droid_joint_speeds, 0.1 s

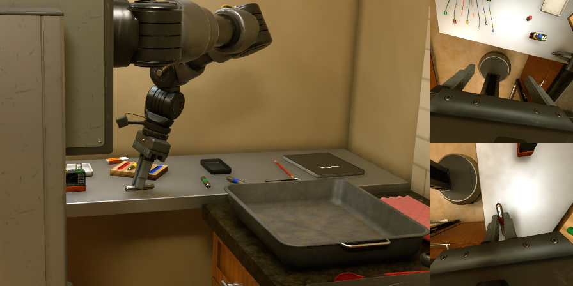R joints 89 49 -118 92 -51 13 37, 509 -332 27, -4 31 -95, 99 13 0, 12. L joints 135 -4 -121 101 -48 38 -163, 458 -9 312, 0 0 -100, 0 -100 0, 110. Torso joints 804. Camera -1141 8 537, 93 -30 -23, -30 -95 4

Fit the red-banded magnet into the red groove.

[0.23, 0.05, 0.08, 0.10, -0.16, 0.03, 0.48, 1.00, 0.01, -0.01, 0.00, -0.03, -0.01, 0.03, -0.02, 0.00, -0.009]
